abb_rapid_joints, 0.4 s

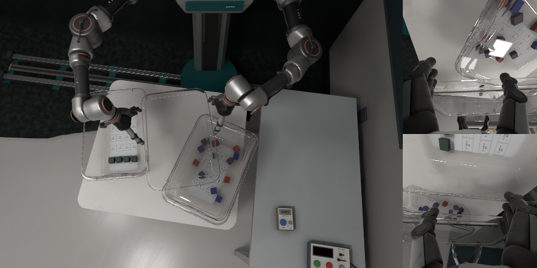R joints 87 45 -94 54 -66 85 -9, 666 -331 946, -5 37 -93, -96 -27 -5, 125, tips 0 -71 145, 23 71 146, 0 71 147, -23 74 145. L joints 79 17 -74 71 -96 83 52, 618 -2 947, 5 -30 -95, 100 1 4, 123, tips 0 70 146, 23 -71 147, 0 -71 147, -23 -75 145. Torso joints 665. Base. Camera 1083 -63 2010, -34 0 -94, 1 100 0
T_ROB_R: MoveAbsJ [87.5,44.7,-93.6,54.3,-66.4,84.5,-8.8], vmax, fine, tool0;
T_ROB_R: g_MoveTo 125.0;
T_ROB_R: Set_thumb [0.0,-71.5,145.4];
T_ROB_R: Set_index [23.0,71.1,146.3];
T_ROB_R: Set_middle [0.0,71.2,146.8];
T_ROB_R: Set_ring [-23.0,73.9,145.3];
T_ROB_L: MoveAbsJ [78.5,17.4,-73.6,71.2,-95.8,83.2,51.6], vmax, fine, tool0;
T_ROB_L: g_MoveTo 123.1;
T_ROB_L: Set_thumb [0.0,70.2,146.2];
T_ROB_L: Set_index [23.0,-70.9,146.8];
T_ROB_L: Set_middle [0.0,-70.6,146.6];
T_ROB_L: Set_ring [-23.0,-74.9,145.3];
Set_torso [664.5];
Set_base [0.0,0.0,0.0];

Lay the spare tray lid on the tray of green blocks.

T_ROB_R: MoveAbsJ [87.4,44.0,-93.4,55.0,-66.1,84.5,-9.0], vmax, fine, tool0;
T_ROB_R: g_MoveTo 125.9;
T_ROB_R: Set_thumb [0.0,-72.7,145.1];
T_ROB_R: Set_index [23.0,71.0,146.4];
T_ROB_R: Set_middle [0.0,71.2,146.9];
T_ROB_R: Set_ring [-23.0,70.3,146.5];
T_ROB_L: MoveAbsJ [78.5,16.7,-73.5,70.8,-95.6,82.6,50.9], vmax, fine, tool0;
T_ROB_L: g_MoveTo 125.7;
T_ROB_L: Set_thumb [0.0,73.0,145.3];
T_ROB_L: Set_index [23.0,-70.0,147.3];
T_ROB_L: Set_middle [0.0,-70.7,146.6];
T_ROB_L: Set_ring [-23.0,-70.7,147.0];
Set_base [-17.7,-116.7,-1.2];
